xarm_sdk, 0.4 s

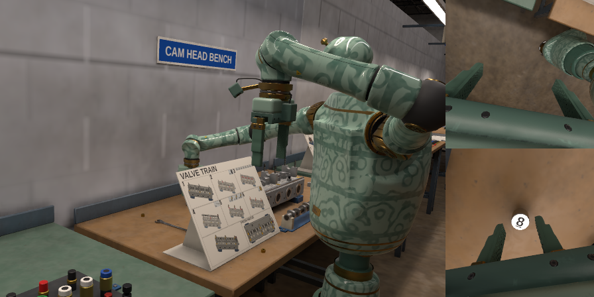R 509 -513 56, 0 -1 -100, -100 -1 0, 48. L 424 364 388, 0 0 -100, -64 -77 0, 110. Base. Camera 660 1163 534, -16 -97 -16, -99 16 6
right.set_servo_cartesian([508.8, -513.1, 56.3, -179.7, -0.5, -89.6])
right.set_gripper_position(369)
left.set_servo_cartesian([424.4, 364.0, 388.2, 179.9, -0.1, -40.0])
left.set_gripper_position(850)
base.move(0.0, 0.0, 0.0)

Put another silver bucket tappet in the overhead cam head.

right.set_servo_cartesian([508.3, -510.8, 34.7, -179.7, -0.5, -89.5])
left.set_servo_cartesian([424.4, 363.9, 388.1, 179.9, -0.1, -40.0])
base.move(0.2, 0.2, 0.0)
